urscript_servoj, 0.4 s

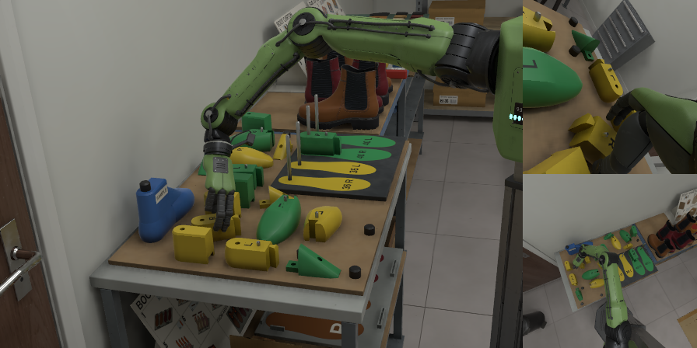R joints -52 103 68 47 47, 410 -563 61, 23 -14 -96, 51 86 0, 66, tips 15 6 124, 24 87 125, 6 87 125, -10 40 66. Torso joints 718. Base. Camera 1197 492 746, -60 -69 -41, -73 68 -7
servoj([-0.9071, 1.7921, 1.1824, 0.8158, 0.8126])
rq_move(79)
set_thumb([0.015, 0.006, 0.124])
set_index([0.024, 0.087, 0.125])
set_middle([0.006, 0.087, 0.125])
set_ring([-0.010, 0.040, 0.066])
set_torso([0.718])
set_base([0.000, 0.000, 0.0000])

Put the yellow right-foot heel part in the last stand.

servoj([-0.8999, 1.7947, 1.1690, 0.8423, 0.8188])
set_torso([0.686])
set_base([0.000, 0.000, -0.0001])
